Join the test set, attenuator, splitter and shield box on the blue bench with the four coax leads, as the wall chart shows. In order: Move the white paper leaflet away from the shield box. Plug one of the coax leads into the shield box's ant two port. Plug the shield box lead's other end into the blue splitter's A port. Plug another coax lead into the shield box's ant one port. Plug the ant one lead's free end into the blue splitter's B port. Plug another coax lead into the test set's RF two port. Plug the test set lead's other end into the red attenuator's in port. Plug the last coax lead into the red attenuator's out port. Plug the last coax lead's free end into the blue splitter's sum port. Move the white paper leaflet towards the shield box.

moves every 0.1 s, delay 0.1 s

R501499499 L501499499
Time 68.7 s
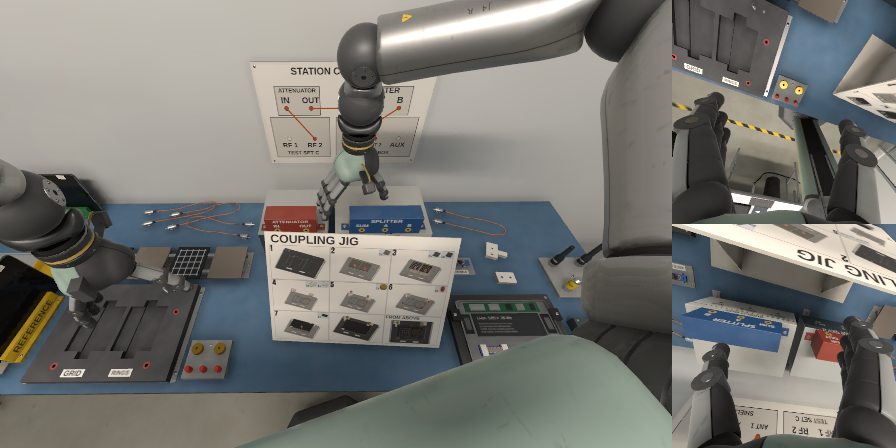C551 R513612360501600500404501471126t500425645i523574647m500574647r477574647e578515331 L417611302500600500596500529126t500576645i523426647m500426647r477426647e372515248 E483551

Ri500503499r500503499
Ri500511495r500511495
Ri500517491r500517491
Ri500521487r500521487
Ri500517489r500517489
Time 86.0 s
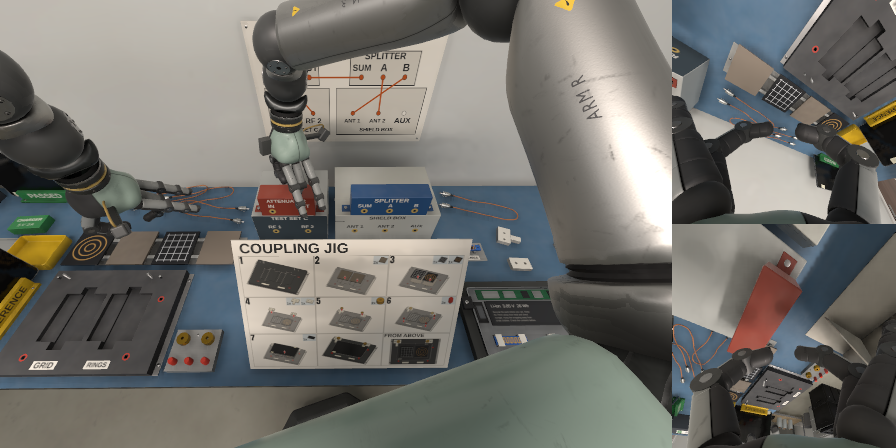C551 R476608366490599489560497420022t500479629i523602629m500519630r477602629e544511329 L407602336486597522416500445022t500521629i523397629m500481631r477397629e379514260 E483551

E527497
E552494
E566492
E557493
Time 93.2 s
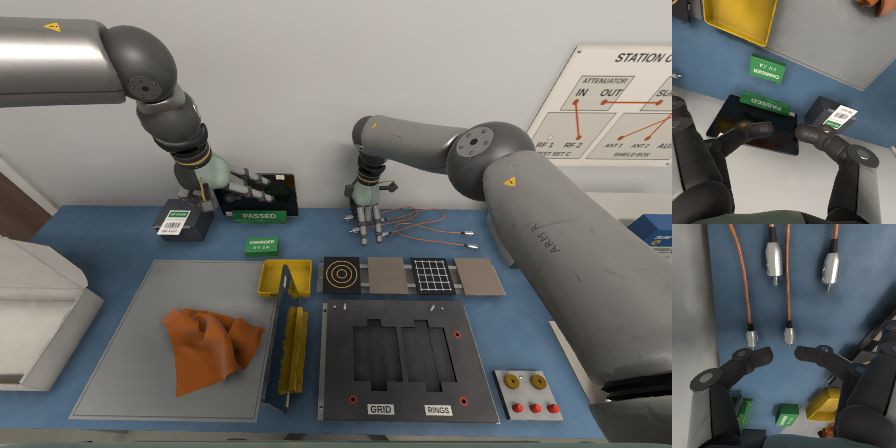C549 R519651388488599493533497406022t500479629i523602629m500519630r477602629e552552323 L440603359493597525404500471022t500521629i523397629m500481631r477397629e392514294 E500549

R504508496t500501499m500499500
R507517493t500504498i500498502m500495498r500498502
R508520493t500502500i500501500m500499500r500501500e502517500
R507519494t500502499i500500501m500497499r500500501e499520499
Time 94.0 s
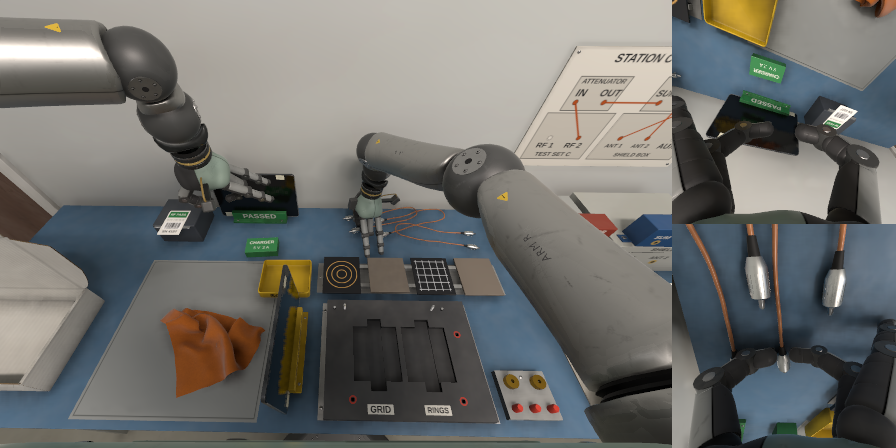C549 R522662386488599492532496405013t500483628i523600631m500514629r477604628e553560323 L440603359493597525404500471022t500521629i523397629m500481631r477397629e392514294 E500549

Rm500502501r500499502
hold
Rr500498502
Rr500496504
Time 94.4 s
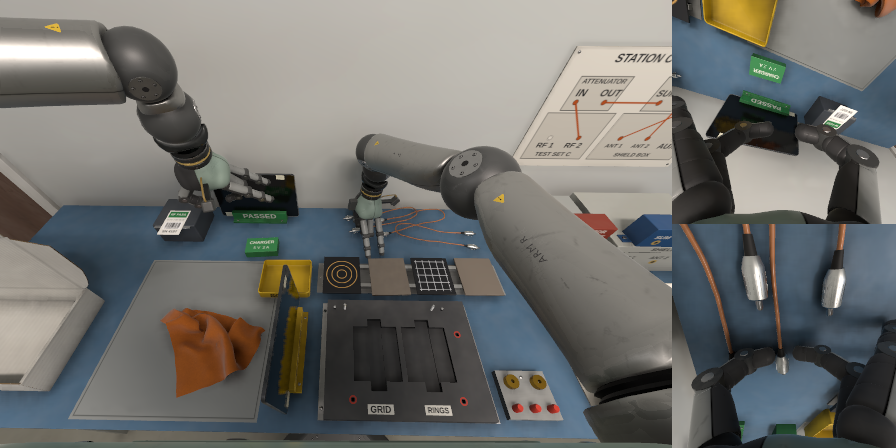C549 R522662385488599491532496406018t500481629i523602629m500517631r477607625e553561323 L441603359493597525404500471022t500521629i523397629m500481631r477397629e392514294 E500549

R501502499r500495505
R501504499
Rr500494506
Rr500492507
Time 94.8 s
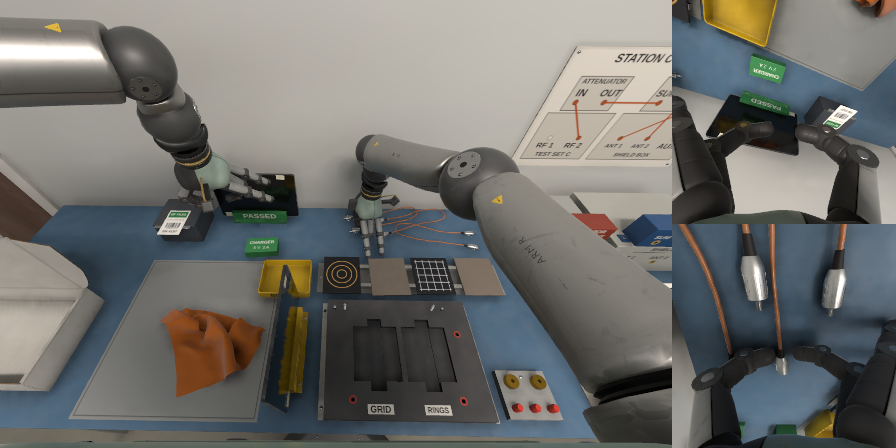C549 R522663386488599491532496405018t500481628i523602629m500517631r477608624e552561323 L441603359493597525404500471022t500521629i523397629m500481631r477397629e392514294 E500549

Rr500492508
hold
Rr500490510
R501503499r500491509
R501504499t500500501
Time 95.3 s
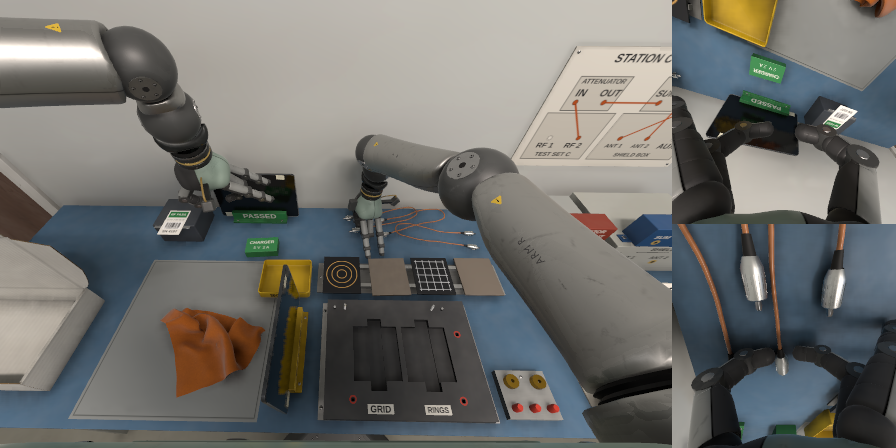C549 R522663385488599491532495406018t500481629i523602629m500517631r477607625e552561323 L441603359493597525404500471022t500521629i523397629m500481631r477397629e392514295 E500549

Rr500490509
hold
Rr500494505
R501504499r500502498
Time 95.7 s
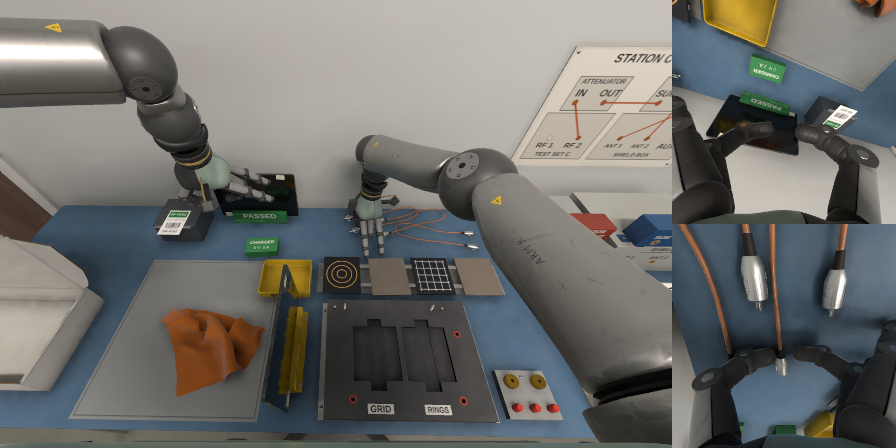C549 R522663386488599492533496406017t500482628i523602629m500517630r477596635e553561323 L441603359493597525404500471022t500521629i523397629m500481631r477397629e392514295 E500549

Rt500499502r500505496
Rr500506495
Rr500508493
R501503498t500502502m500496501
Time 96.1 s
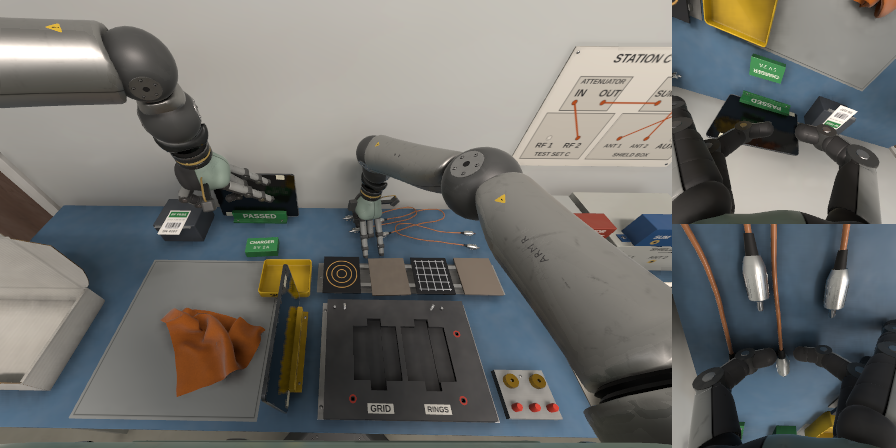C549 R522663386488599493533497406017t500483628i523603629m500518630r477598634e553561323 L441603359493597525404500471022t500521629i523397629m500481631r477397629e392514295 E500549

Rt500503501
Rt500503501m500496501r500503497
Rt500503501m500496501
Rm500496501
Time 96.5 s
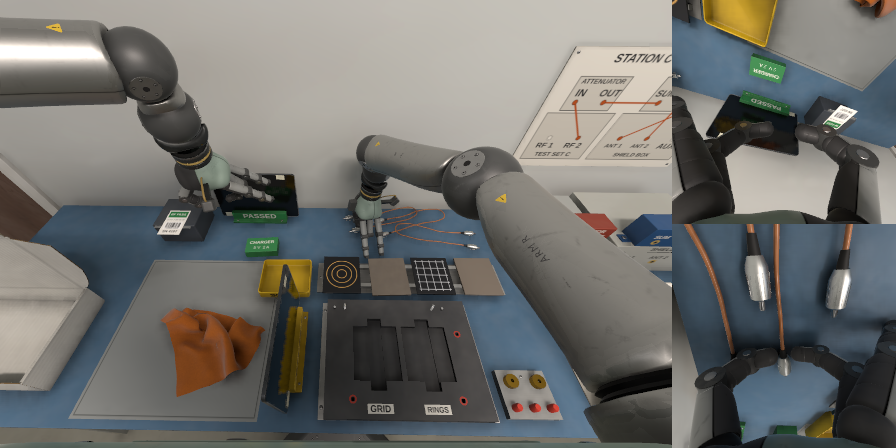C549 R522663386488599493533498406012t500485628i523603629m500514630r477600631e553561323 L441603359493597525404500471022t500521629i523397629m500481631r477397629e392514295 E500549

Rt500503501m500496501
Rt500503501m500495501
hold
Rt500504497i500498502m500491494r500502498
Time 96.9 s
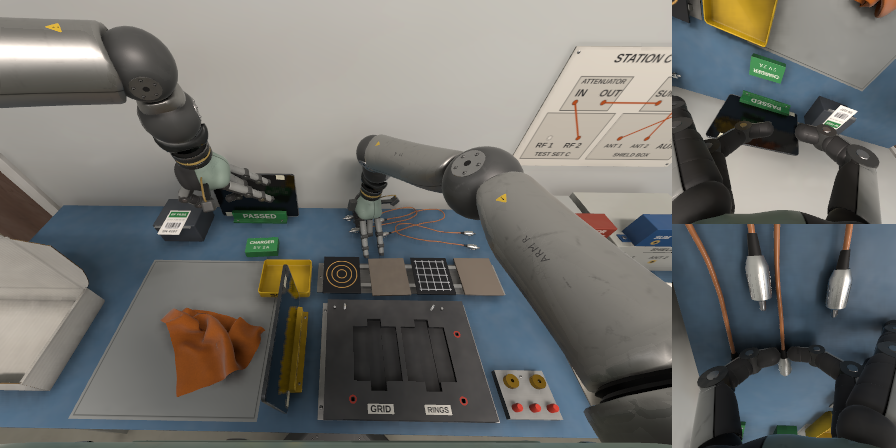C549 R522663386488599493533498406006t500487628i523603629m500511630r477599632e553561323 L441603359493597525404500471022t500521629i523397629m500481631r477397629e392514295 E500549

Rt500512492i500494505m500479485r500499500
R501503497t500518486m500471475r500497503
Rt500519487i500494505m500472477r500495504
Ri500494505r500495504
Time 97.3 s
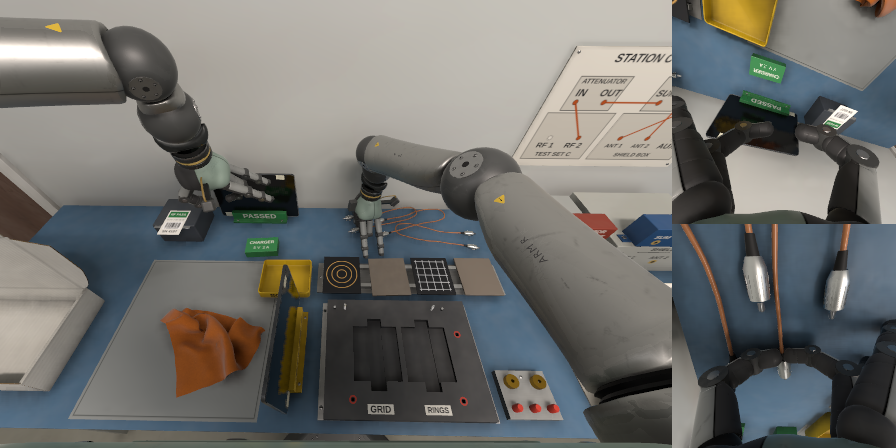C549 R522663386488599492533497406000t500489626i523602630m500506628r477596635e553561323 L441603359493597525404500471022t500521629i523397629m500481631r477397629e392514294 E500549

Ri500494505r500494504
R501500498t500518488i500494505m500472477
R501484498t500519487i500494505r500495504
R500464498t500518488i500494505m500473478r500493504
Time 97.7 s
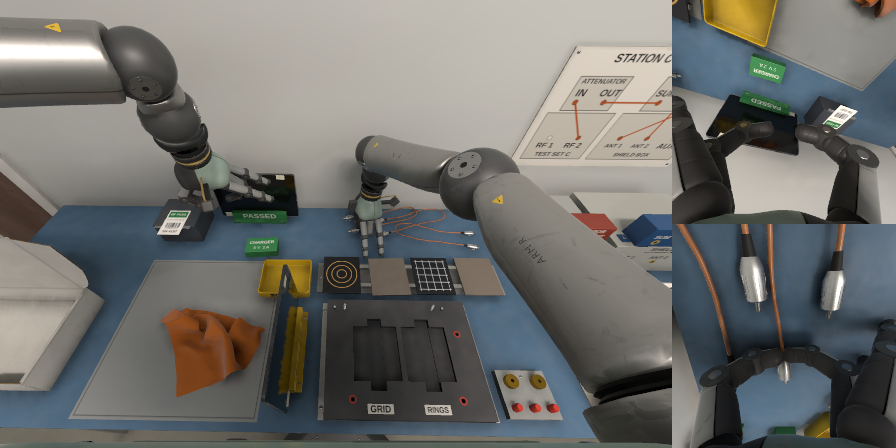C549 R522663385489599492533496406000t500490627i523599632m500506629r477592637e552561323 L440603359493597525404500471022t500521629i523397629m500481631r477397629e392514294 E500549

R500446498t500516490i500494505m500475481r500494504
R501439496t500513492i500493505m500478485
R501436495t500511493i500493505m500481487r500496502
R501436495t500510495i500497502m500484490r500499500
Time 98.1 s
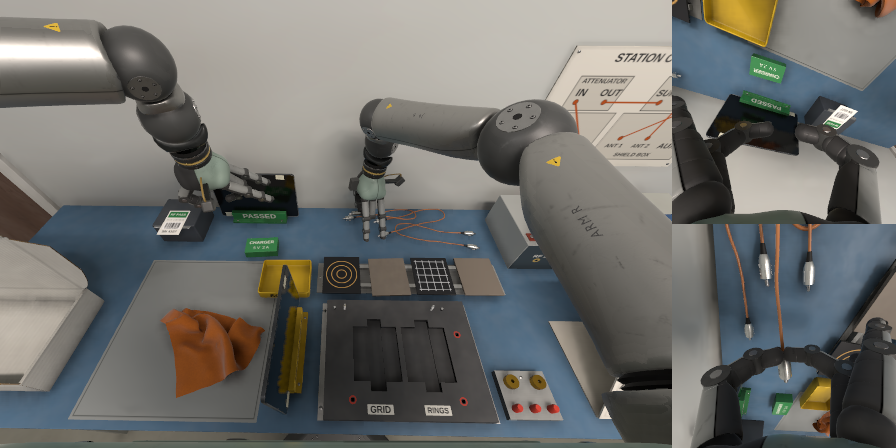C549 R522640385488599493533498406000t500490628i523591638m500506630r477586642e560546323 L440603358493597525404500471022t500521629i523397629m500481631r477397629e392514294 E500549

R500438493500501500500t500508496m500486492r500501499
R501438491500503501500t500507496i500502499m500488493r500501499
R502439486499508501500t500507496i500502498m500489493r500502499
R503441480499512501500i500503498m500488493r500503498e517464486
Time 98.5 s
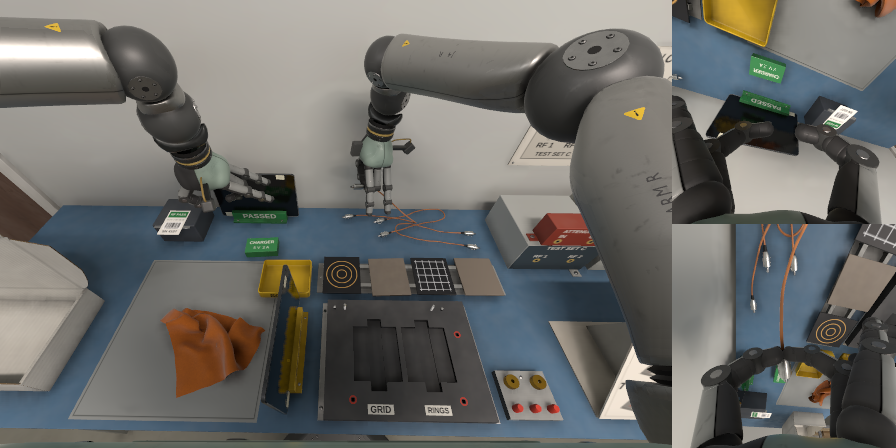C549 R522613382487599494529498404000t500490629i523591639m500507631r477585642e566528320 L440603359493597525404500471022t500521629i523397629m500481631r477397629e392514294 E500549

R503450471499518502500t500508495i500504497m500487492r500504498e532466482
R503462463500525503500m500486491r500503498e544474481
R504469457500530504500t500509495r500502498e550482479
R505471453500534505500t500509494m500485490r500501499e549485476
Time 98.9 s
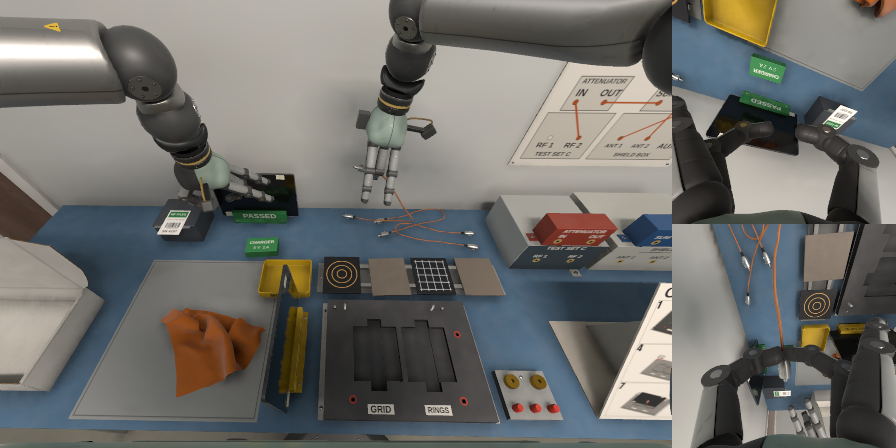C549 R522593370483598500498499400000t500490629i523593637m500507631r477589639e580514313 L440603359493597525404500471022t500521629i523397629m500481631r477397629e392514294 E500549

R504472450500536505500t500510494e545489475
R503472449501535504500m500484489e536489475
R503474454501532503500t500511493m500483488e525485475
R502479462501527502500e515486479
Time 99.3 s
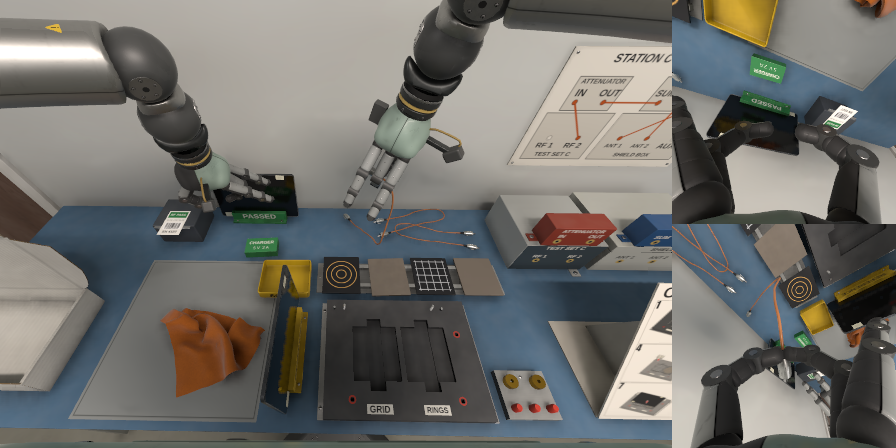C549 R524580347480597514444500417000t500490629i523593637m500507631r477590638e603506298 L440603359493597525404500471022t500521629i523397629m500481631r477397629e391514295 E500549

R501484470501521502500t500512492m500481487r500499501e509490485
R501488477500516502500e505490488
R502489481500514501500i500501499m500480486r500498501e502486486
R503490481500514501500t500513491m500479485r500497501e501487487 L502500499
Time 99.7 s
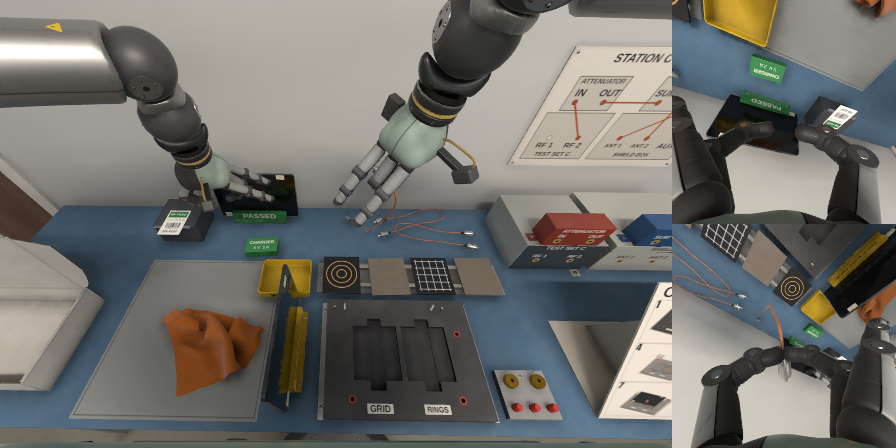C549 R525574338481596520425500433000t500490629i523593637m500507631r477589639e606502293 L440603359493597525404500471022t500521629i523397629m500481631r477397629e392514295 E500549

R508492481501516501500t500514491i500500499m500479484r500497502 L514502501
R516494482501519501500t500514490i500500499m500478483r500496502e508493485 L530506504499500500500
R531504489500521500500i500501500m500477483r500496503e514495481 L543510507499499500500
R545514497499522500500t500515489m500477482e521504482 L550512508499499500500
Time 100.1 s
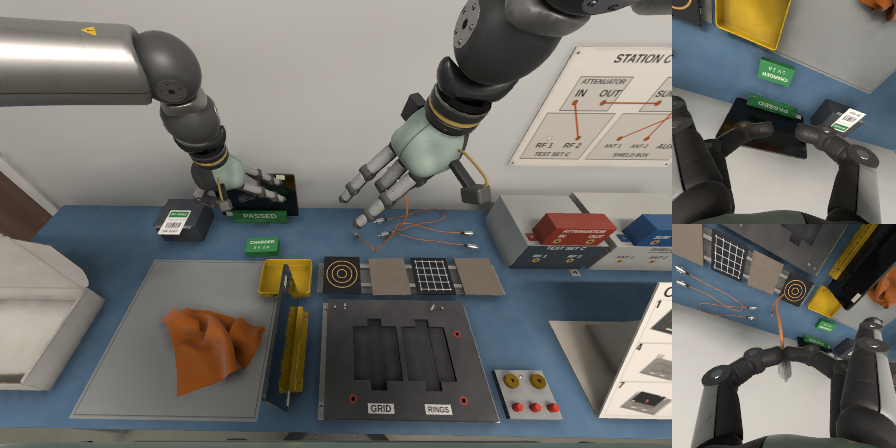C549 R530572331487596526411500455000t500491629i523589640m500507631r477586641e609498287 L449605361493597524404500471022t500521629i523397629m500481631r477397629e397514299 E500549

R552521503499520500500m500476481r500498501e524508482 L552512508499499500500
R554524508499518500500t500514490i500499500m500478483r500497501e525512484 L552512508498499500500
R552524509499517499500t500512492i500495503m500481487r500497501e524518490 L548511507498499499500
R549524509499516499500i500494504m500481486r500496502e522521494 L543510507
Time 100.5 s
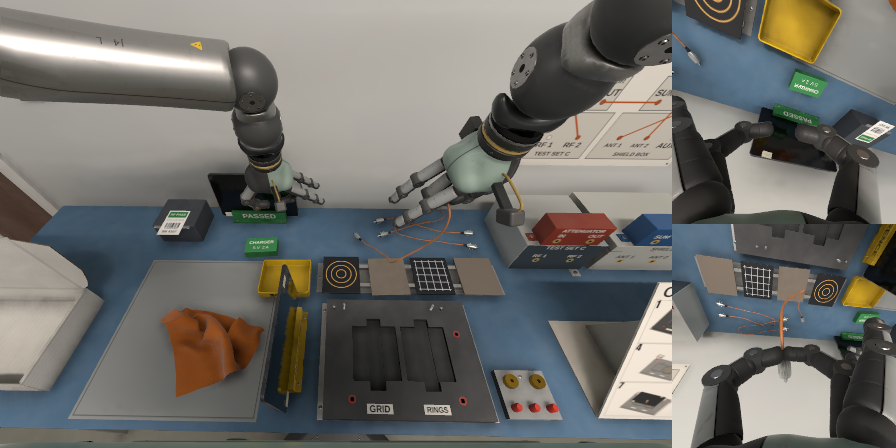C549 R552581333494596528401499483000t500491629i523590639m500507631r477582643e619501278 L471611364493598521405499469022t500521629i523397629m500481631r477397629e415516310 E500549

R540520507499513499500i500493504m500480486r500496502e517519495 L535508505
R531514505500510499500m500481487e512514496 L528506503500500499500
R517507502500506499500i500498501m500481486 L515503501
R505502500t500511493i500498501m500483488 L505501500
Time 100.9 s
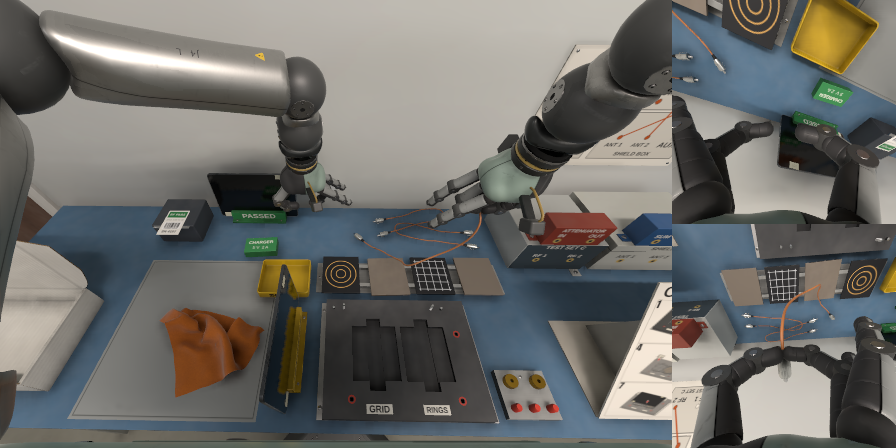C549 R568589336500596527400500501000t500490629i523582643m500507631r477578645e627509274 L485614366493598520405500469022t500521629i523397629m500481631r477397629e429519315 E500549

Ri500498501 L498499500500500500500
L498499499
hold
hold
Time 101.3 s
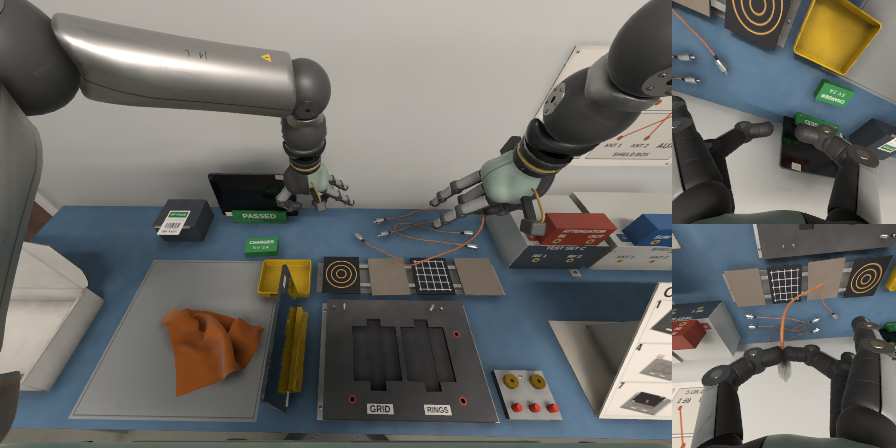C549 R569589337501596527400500502000t500490629i523581644m500507631r477578645e628509275 L486615367493598520405500469022t500521629i523397629m500481631r477397629e431519316 E500549

hold
R498499499
hold
hold
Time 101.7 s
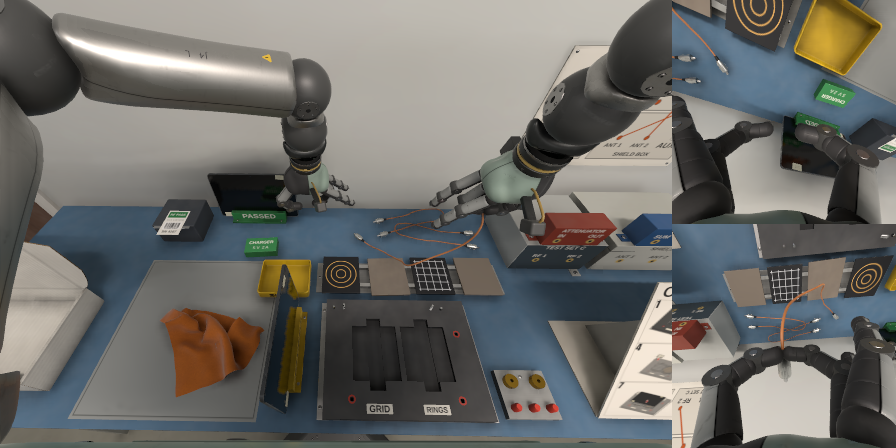C549 R569590337501596527400500502000t500490629i523581644m500507631r477578645e627509275 L486615367493598520405500469022t500521629i523397629m500481631r477397629e431519316 E500549

hold
R499499499
L504504500500498499500
L515516504501494498500
L527529508502491497500
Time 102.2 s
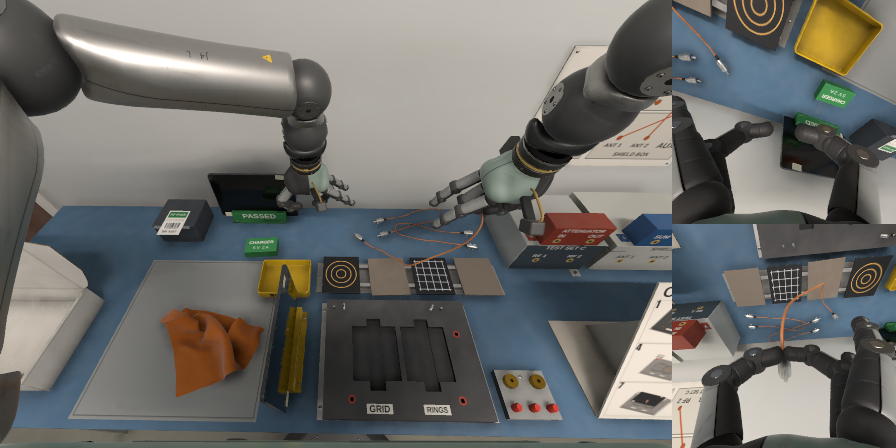C549 R569590337501596527400500502000t500490629i523581644m500507631r477578645e627509275 L487615367494598519405500468022t500521629i523397629m500481631r477397629e432520317 E500549

L535537510502489496500
L538540511502488496500
L539540510502487496500e543535507
L537538509502488496500e542534503
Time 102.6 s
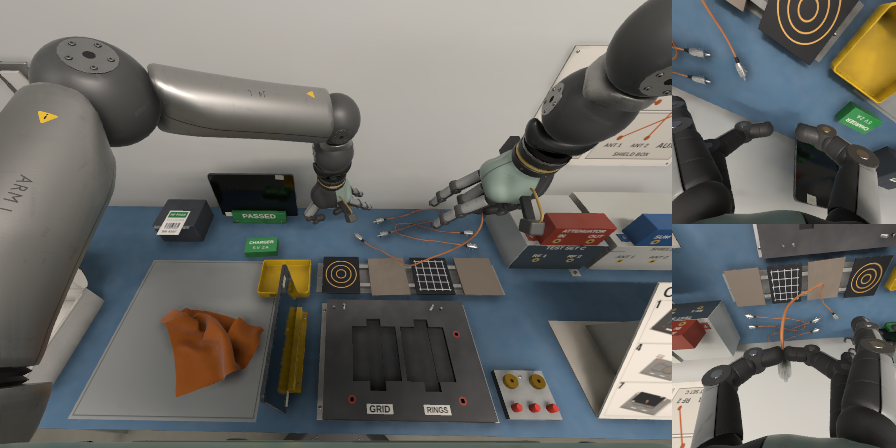C549 R569590337501596527400500502000t500490629i523581644m500507631r477578645e627509275 L501630371495598520412505453022t500521629i523397629m500481631r477397629e445532321 E500549

L535536509503489496500e539535500
L531533509503490496500e535531497
L524526507502492496500
L517517504501494497500
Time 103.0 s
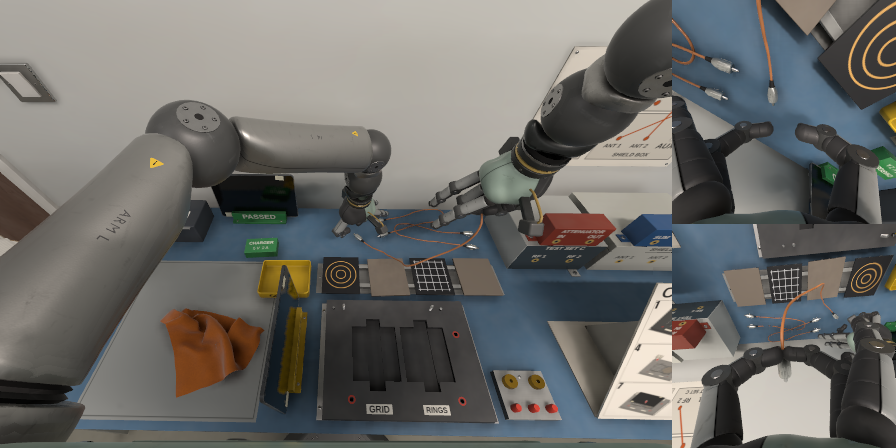C549 R568590337501596527400500502000t500490629i523581644m500507631r477578645e627509275 L518648376497597522423512438022t500521629i523397629m500481631r477397629e465549321 E500549

L507507502
hold
L499499499501500500500
hold
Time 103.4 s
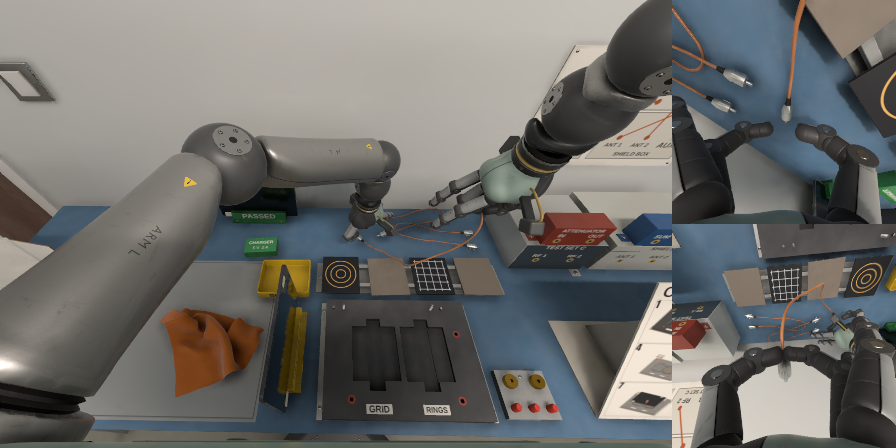C549 R568590337501596527400500502000t500490629i523581644m500507631r477578645e627509275 L521652377498597523426513435022t500521629i523397629m500481631r477397629e468551320 E500549

hold
hold
hold
L497499499
hold
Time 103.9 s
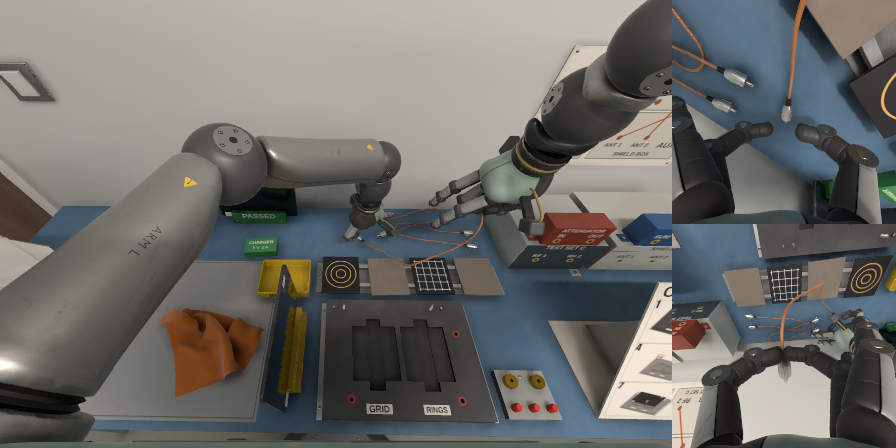C549 R568590337501596527400500502000t500490629i523581644m500507631r477578645e627509275 L521652377497597523426514435022t500521629i523397629m500481631r477397629e468551320 E500549

hold
hold
L500507498
L502516497t500497499i500501501m500505498r500501501
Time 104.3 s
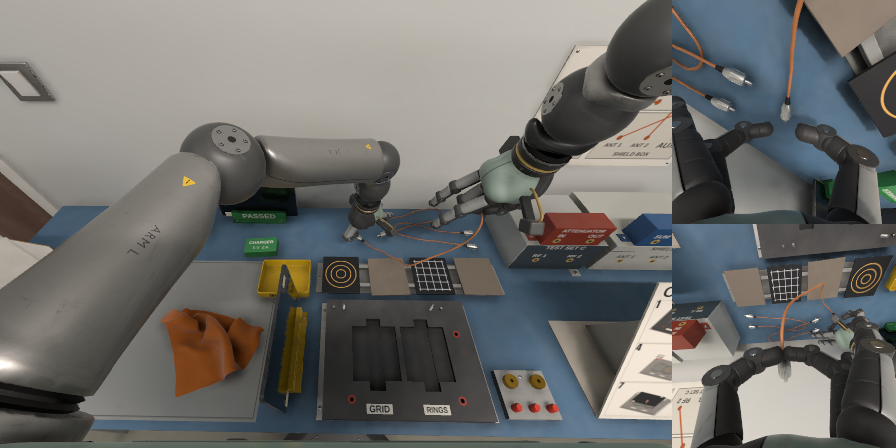C549 R568590337501596527400500502000t500490629i523581644m500507631r477578645e627509275 L521652378497597523426514435022t500521629i523397629m500481631r477397629e468551320 E500549

L502520497t500498500i500500499m500501500r500500499
L501519497t500497499i500501500m500504498r500501500
L500515498t500494497i500503503m500508496r500503503
L499510499t500500501i500499499m500501500r500499499
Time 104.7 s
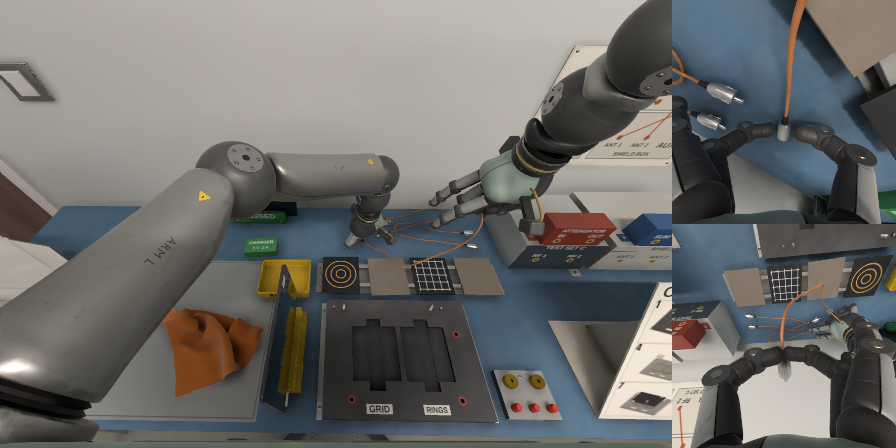C549 R568590337501596527400500502000t500490629i523581644m500507631r477578645e627509275 L522660377497597523426513435017t500519628i523399630m500484629r477399630e470557319 E500549

L499504499m500497502
L499501498t500502502m500495503
hold
Lt500503502i500498498r500498498
